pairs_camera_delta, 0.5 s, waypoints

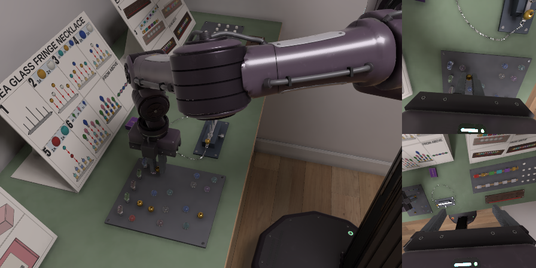R 7 -406 963, 0 73 69, 35 -64 68, 110. L -106 82 911, 0 73 68, 96 18 -19, 13. Camera 724, 1 -73 -68

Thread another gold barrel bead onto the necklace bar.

R: position x=+0 y=-1 z=+1 rotation rx=-0.1 ry=+0.0 rz=+0.1 | L: position x=+67 y=-88 z=+17 rotation rx=+0.1 ry=+0.0 rz=+0.0 grip=-13
